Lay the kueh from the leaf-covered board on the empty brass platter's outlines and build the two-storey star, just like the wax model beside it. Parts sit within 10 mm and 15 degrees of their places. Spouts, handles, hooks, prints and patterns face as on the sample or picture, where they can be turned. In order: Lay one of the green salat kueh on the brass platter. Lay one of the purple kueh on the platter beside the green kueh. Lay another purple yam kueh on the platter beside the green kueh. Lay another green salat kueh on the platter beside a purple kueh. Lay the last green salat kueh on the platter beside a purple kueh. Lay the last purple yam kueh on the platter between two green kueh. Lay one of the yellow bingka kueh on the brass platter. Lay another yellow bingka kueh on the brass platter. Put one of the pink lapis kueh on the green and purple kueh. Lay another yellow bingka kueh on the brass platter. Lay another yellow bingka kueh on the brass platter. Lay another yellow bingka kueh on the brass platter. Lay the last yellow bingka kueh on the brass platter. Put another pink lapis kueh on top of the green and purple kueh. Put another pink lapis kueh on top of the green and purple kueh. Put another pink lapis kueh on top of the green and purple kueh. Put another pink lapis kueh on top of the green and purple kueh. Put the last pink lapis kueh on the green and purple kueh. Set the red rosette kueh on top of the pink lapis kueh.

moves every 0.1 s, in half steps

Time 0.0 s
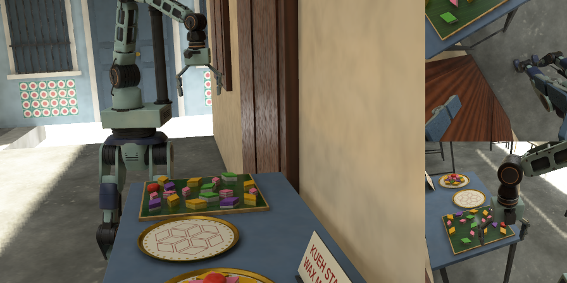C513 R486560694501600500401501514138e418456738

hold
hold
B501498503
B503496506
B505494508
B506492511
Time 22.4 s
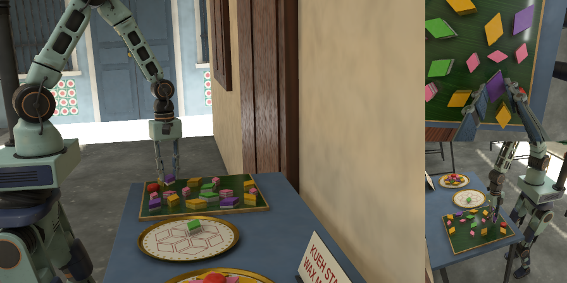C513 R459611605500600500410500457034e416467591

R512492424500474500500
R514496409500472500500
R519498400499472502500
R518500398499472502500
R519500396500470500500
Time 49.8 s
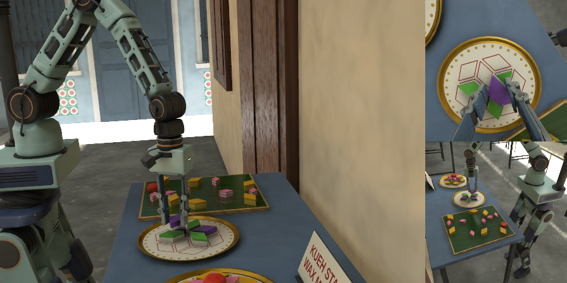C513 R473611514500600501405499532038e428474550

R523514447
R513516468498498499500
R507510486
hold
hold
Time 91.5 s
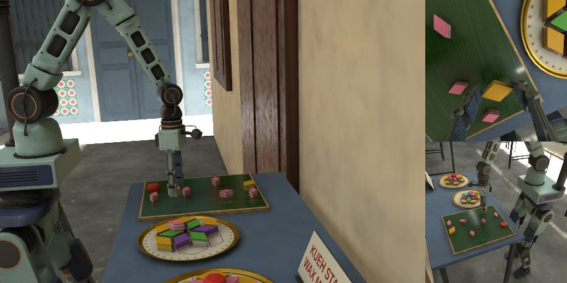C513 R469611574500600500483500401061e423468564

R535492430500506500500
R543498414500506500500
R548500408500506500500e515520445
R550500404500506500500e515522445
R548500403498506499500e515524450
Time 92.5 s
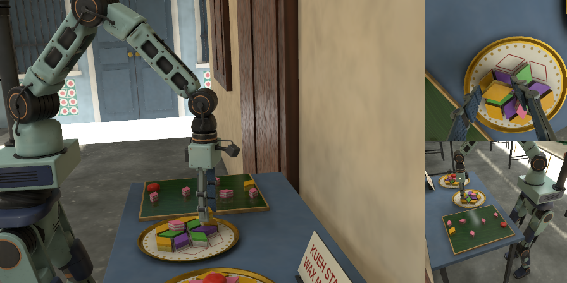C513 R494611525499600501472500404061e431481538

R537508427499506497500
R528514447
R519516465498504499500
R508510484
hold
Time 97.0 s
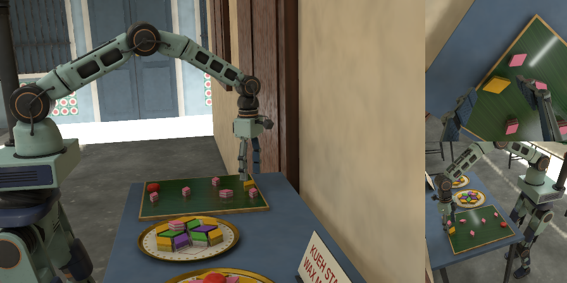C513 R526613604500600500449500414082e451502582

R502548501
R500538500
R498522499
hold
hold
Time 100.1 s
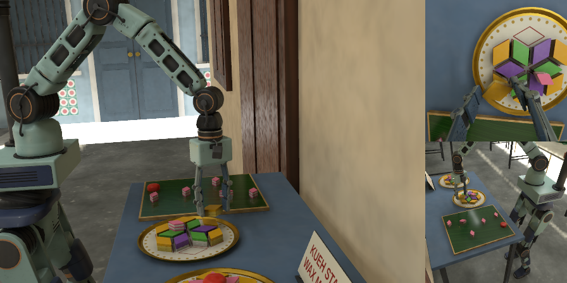C513 R495611528500600500410500456061e435482548

R459502396500522500500
R460502399499520502500
R462506409499520502500
R468508423500520500500
R477512442498518499500
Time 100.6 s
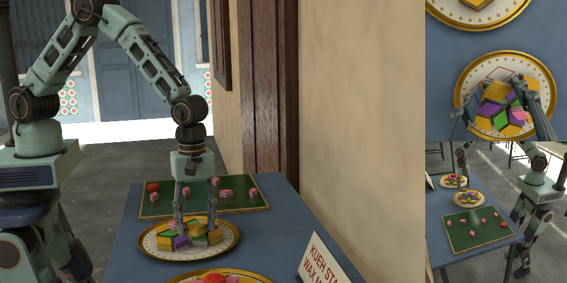C513 R485612503500600500403500475061e431482537

R485514462498514499500
R493510481
Re498502490
hold
hold
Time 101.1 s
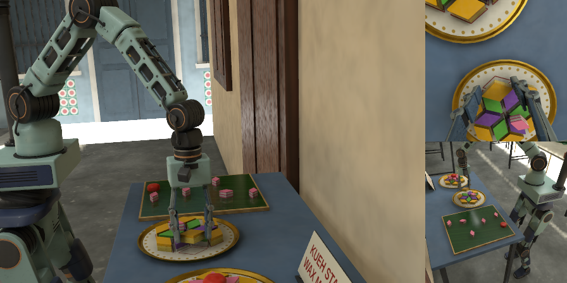C513 R484614500500600500402500479061e430484533

R500522500
R498540499
R498538499
R500524500500502500512
R500510500
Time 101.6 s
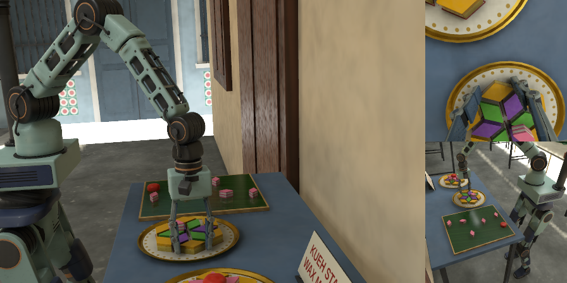C513 R484622500500600500402500480067e433488532

hold
hold
R500496500
R500476500
R501454503500498500467
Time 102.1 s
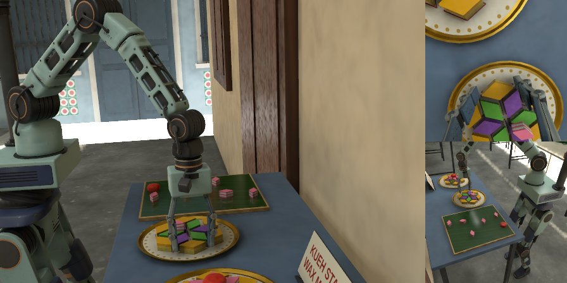C513 R484618500500600500402500480073e433487532

R507444514
R515452529
R528470553500498500500
R536482573500496500500
R542492584500494500500
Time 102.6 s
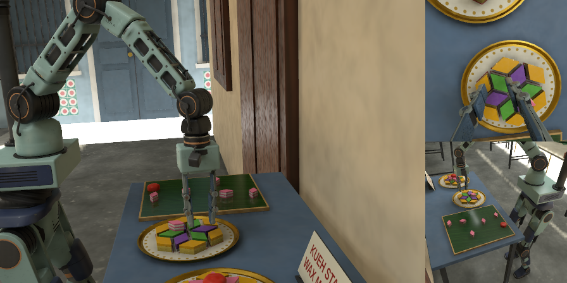C513 R490609513500600500403500477040e431481540

R547496593
R548498598500496500500
R548500598500496500500
R547500596500496500500
R547500596502494501500
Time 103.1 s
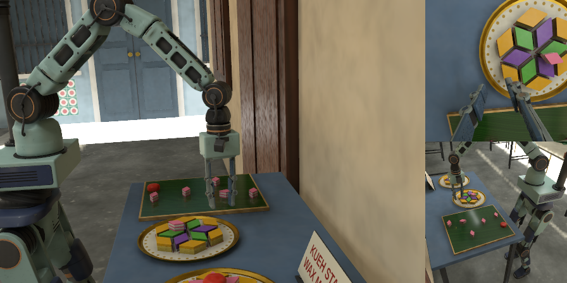C513 R503608539500600499404500473040e437482554

R548502598
R547502596501496498500e521520539
R548502598501496498500e521522539
R548500598501496498500
R548502598500494500500
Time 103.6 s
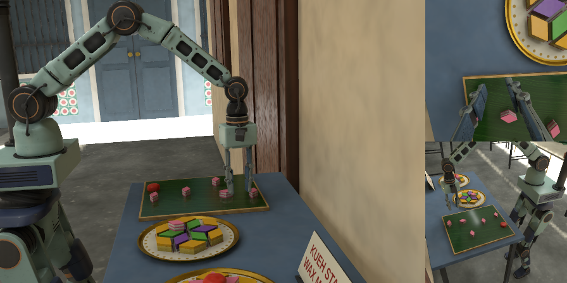C513 R516609566500600500405500469040e444489566

R547502596
R543502587501496498500
R536502573501496498500
R527504555501496498500
R519504535
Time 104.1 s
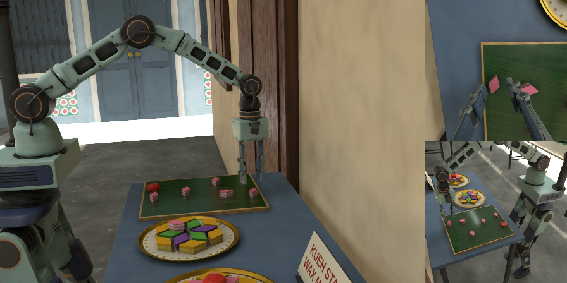C513 R526609586500600500406500465040e450498577

R507502517500498500500
hold
hold
R501500498
R503504499
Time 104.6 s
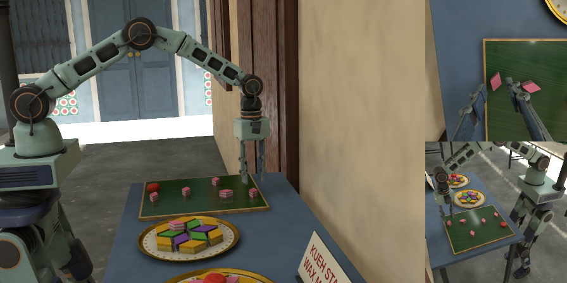C513 R527610587500600500406500465040e450499578

R503522499
R501542498
R500548500500502500500
R500540500
R500522500
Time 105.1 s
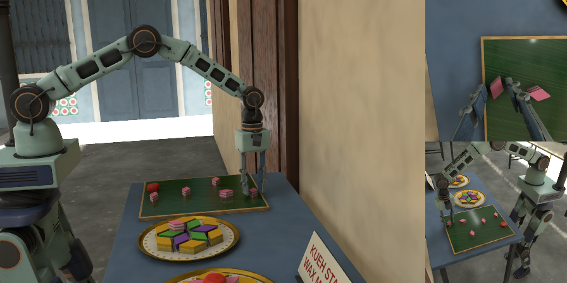C513 R527619587499600500406499465040e453504578

hold
hold
R500500500501500498481
hold
R500500500500500500500
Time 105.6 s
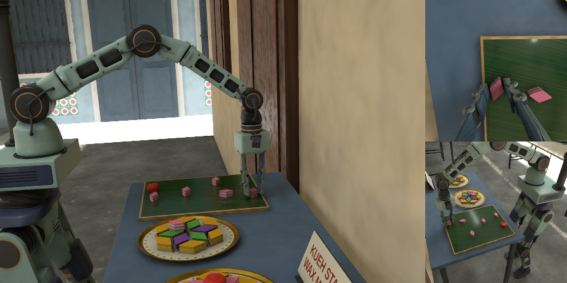C513 R527620587500600500406500466027e453504578

hold
hold
hold
hold
hold
R500476500500500500497
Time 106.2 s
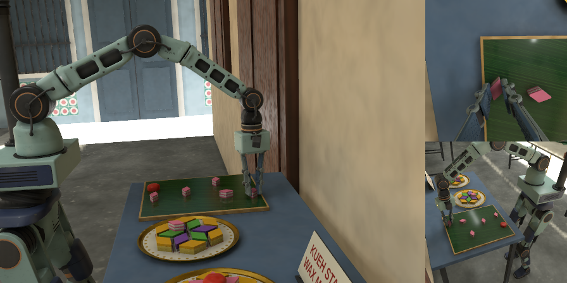C513 R527619587500600500406500465022e453504578

R499454497500500500496
R493444488500504500509
R481454475500510500500
R468466456500514500500
R457480442499518502500
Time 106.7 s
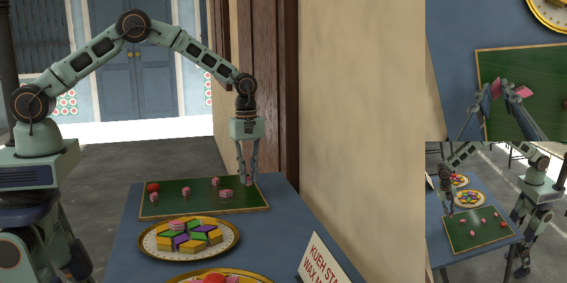C513 R522608580501600500404500473021e447494576

R447492430501520503500
R442496421500520500500
R439498418500518500500e469460459
R440498421499518502500
R441498419499520502500
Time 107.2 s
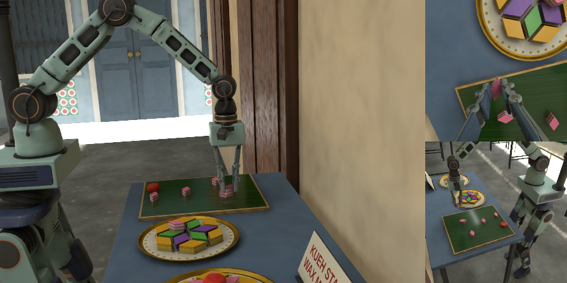C513 R506607558500600500400500491021e439483566

R442498421499520502500
R439500420501518503500
R439500418500518500500
R443500420500520500500
R439500418499520502500
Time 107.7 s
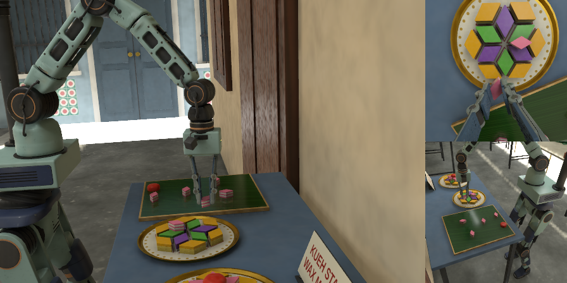C513 R490607536500600500400500510021e431476557

R441502419499520502500
R441502423500520500500
R446502428500520500500
R452504437499518502500
R468508456499514502500
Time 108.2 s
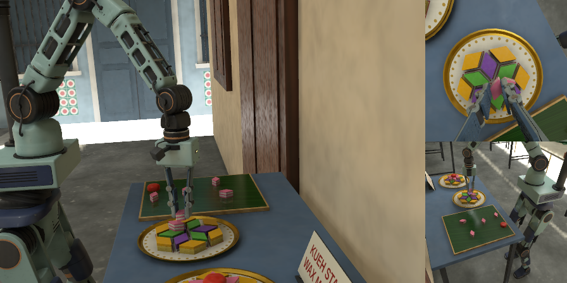C513 R476608517500600500404500527021e426473549

R479510470499512502500
R490508484
hold
R500500500
hold
R499502502
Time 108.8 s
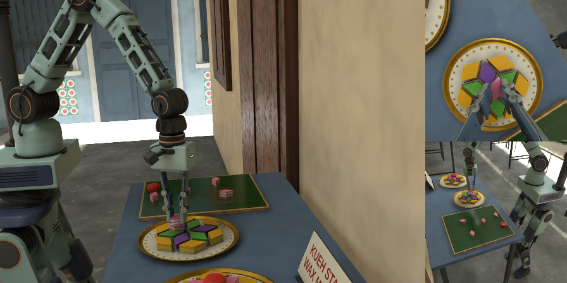C513 R474609515499600500405499531021e426474547

R499520502
R498536499
R498534499
R500524500501500498509
hold
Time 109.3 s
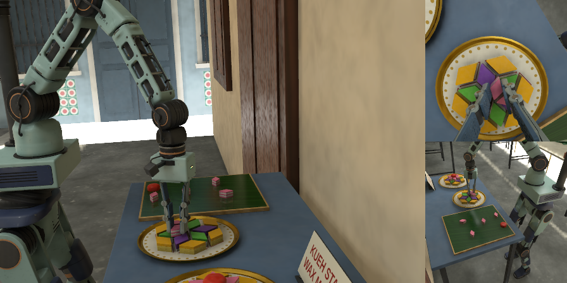C513 R473616515500600500405500531027e429477545

R500504500
R500500500
R500496500
R500476500
R499456502500500500510
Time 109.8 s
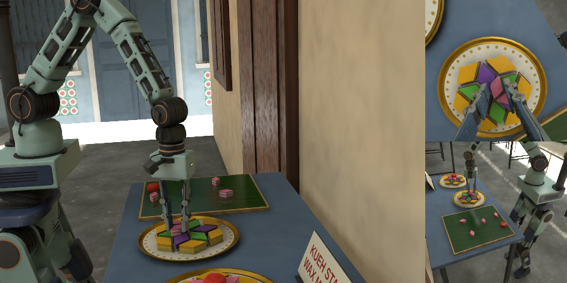C513 R473613515500600500405500531031e428476545

R496460513500496500500
R491476529500488500500
R485488550500482500500
R476494568500478500500
R472496582500476500500
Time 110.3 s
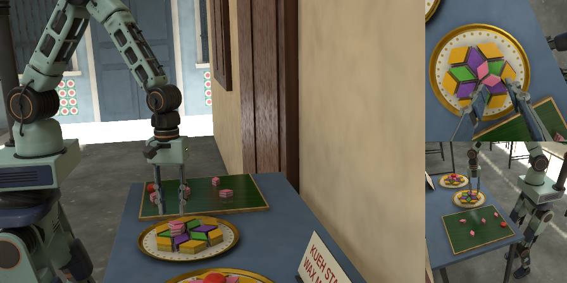C513 R469608527500600500401500517041e422470552

R470498592500474500500
R469500594499476502500e476480533
R467500593501476503500e476482531
R469500594502476501500e479484534
R469500594502476501500
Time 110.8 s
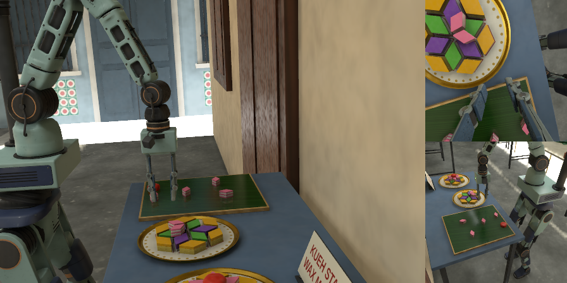C513 R460608553500600500400500494040e415464562

R469500594502476501500
R469500594502476501500
R467502593500476500500
R468502591500476500500
R471504584502476501500
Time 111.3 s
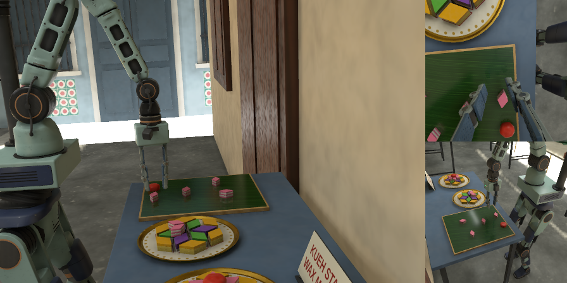C513 R452608578500600499404500471040e410461573

R477506571502476501500
R482508551502480501500
R488510534502484501500
R494506517
R499502506
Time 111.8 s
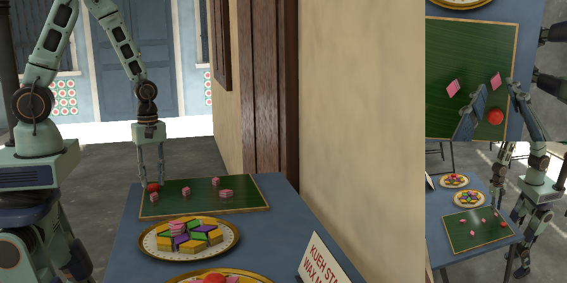C513 R448610588500600500409500458040e410462578

hold
hold
R501522498
R501544498
R500550500
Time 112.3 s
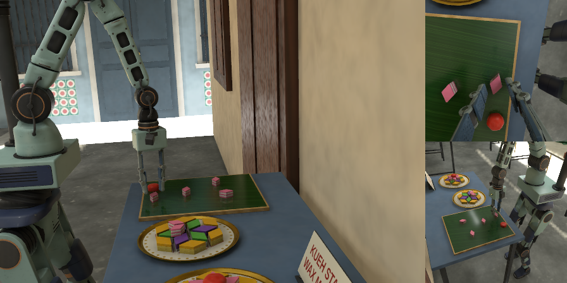C513 R449616588500600500409500458041e415464579

R500538500
R500522500
hold
hold
R500498500500500500480
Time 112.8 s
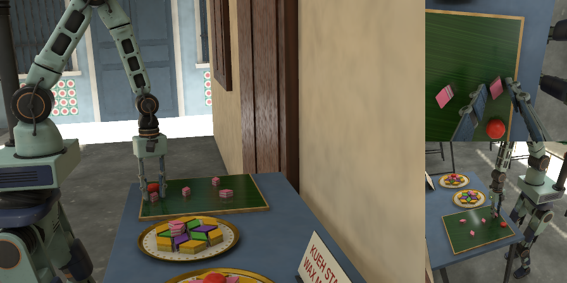C513 R449620588500600500409500458041e420468580

hold
hold
hold
hold
hold
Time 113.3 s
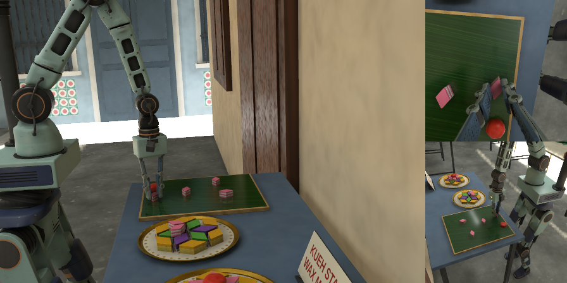C513 R449620588500600500409500458022e420468580

hold
hold
R500476500
R501452498
R505444485500498500500
R512452470500494500500
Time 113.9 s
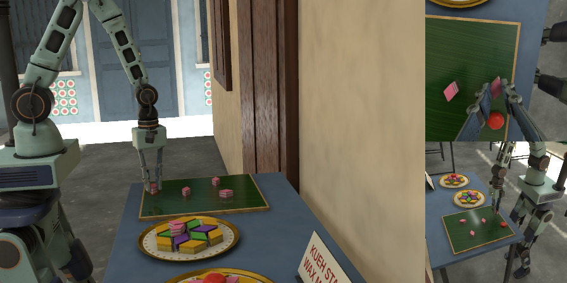C513 R449612587500600500409500458021e413463577

R524468449500492500500
R532482429500492500500
R537494413500492500500
R542498407500490500500
R543498405499490502500e522512449
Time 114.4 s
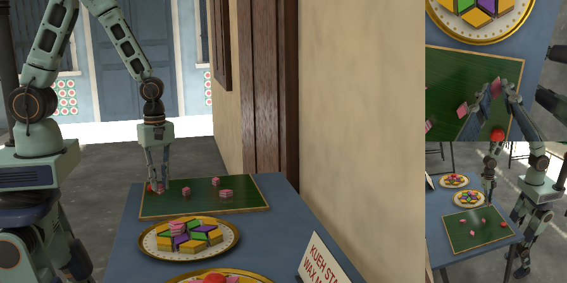C513 R458607567500600501413500450021e412462566

R541498404499490502500
R541500404498490499500
R541502404498490499500
R544502403498492499500
R544502403498492499500
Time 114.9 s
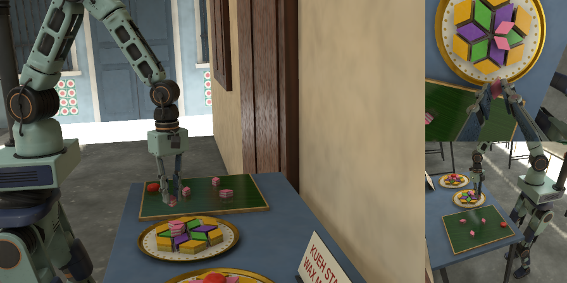C513 R469607541499600500418500443021e418467553

R542502403498490499500
R540502406500490500500
R537504413500490500500
R533506427498490499500
R524508449498492499500
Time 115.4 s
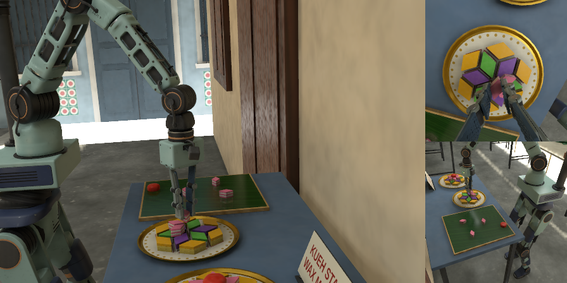C513 R479608517499600501424500435021e424475540

R516508466
R506506483499498497500
hold
R499500502
hold
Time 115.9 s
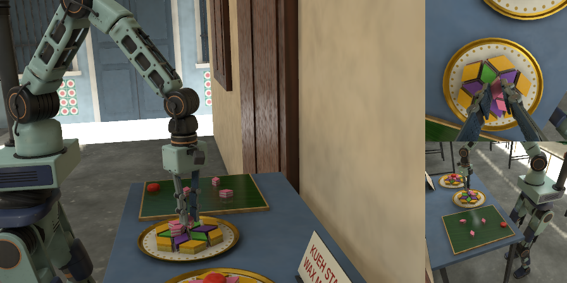C513 R481609512500600500426500433021e425477537

hold
hold
R501518498
R499536497
R499538497
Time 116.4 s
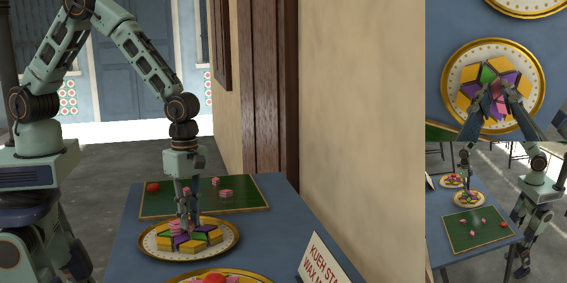C513 R482613512500600500425500433021e427479536

R500526500500500500509
hold
R500502500
hold
R500496500
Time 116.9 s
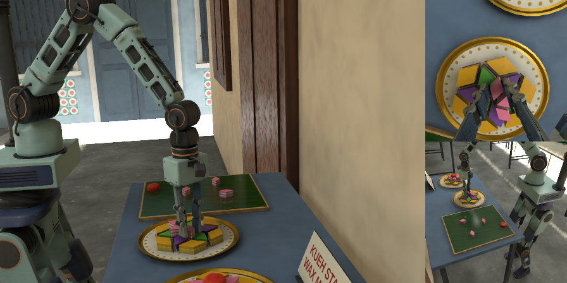C513 R482616512500600500425500433030e429481535

R500476500
R501456503500500500510
R501460516
R503478535499502502500
R510490558499504502500e499488526
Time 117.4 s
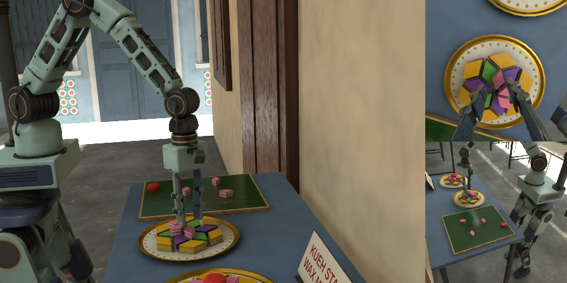C513 R482609515500600500425500434040e425476539

R514494578500504500500e502488532
R514496595500506500500
R515498603500506500500
R514500606500504500500
R515500604500504500500
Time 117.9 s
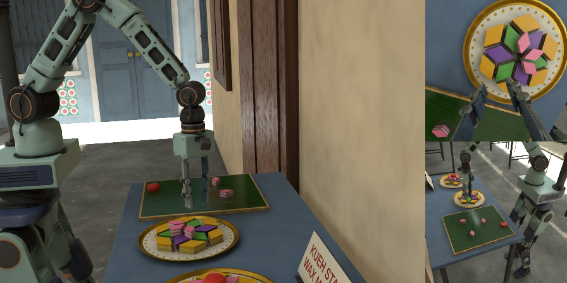C513 R486608540500600499422499437041e427474552

R516500610502506501500
R517500608503506499500
R515500604501506498500
R515500607500504500500
R516500605500504500500
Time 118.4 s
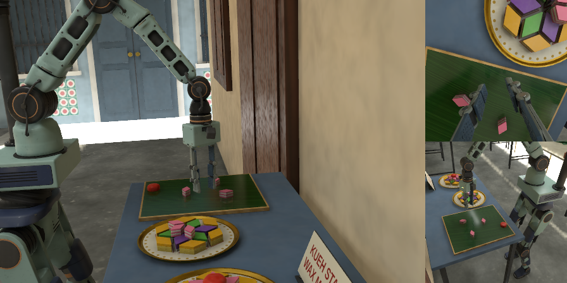C513 R490607570500600499419500442041e430474567

R516502605500506500500
R516502605501506498500
R515502607503504499500e511516543
R514502606502504501500e512520544
R516502605500506500500e512522550
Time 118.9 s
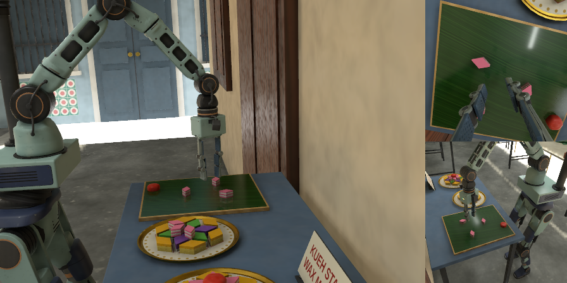C513 R494608599500600500416500445041e434478581

R514504595500506500500
R512506581501504498500
R509508560501504498500
R505508540
R505506518
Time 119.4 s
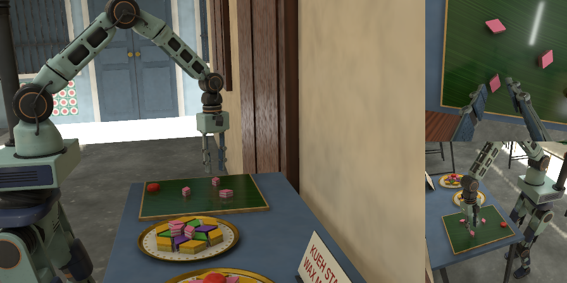C513 R497610619500600499414499449041e436484592

hold
hold
hold
R498520499
R497542501500502500500
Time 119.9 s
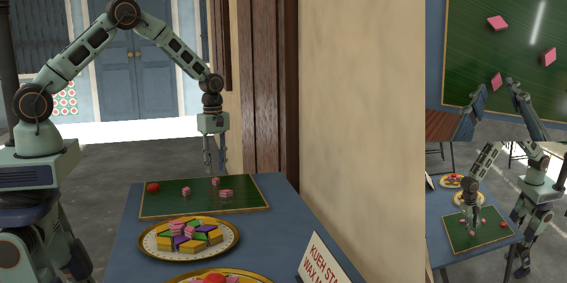C513 R497611619500600500414500449041e437485592

R497548501
R500540500
R500522500
hold
hold
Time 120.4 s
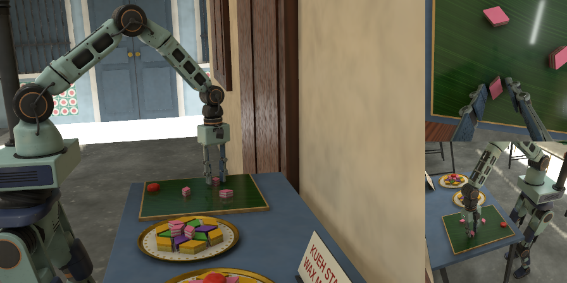C513 R497620619500600499413500450041e440489594

R500498500500500500480
R500500500
hold
hold
hold
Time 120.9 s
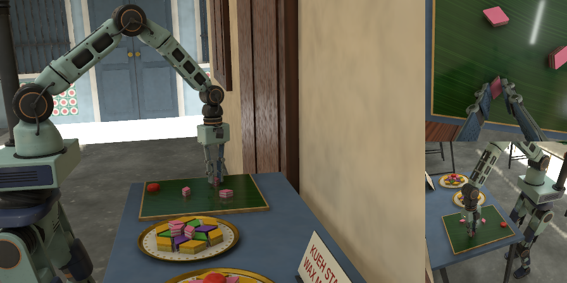C513 R497620619500600499413500450022e440489594

hold
R500478500
R499454497500498500500
R499446484500492500500
R498452463502484501500
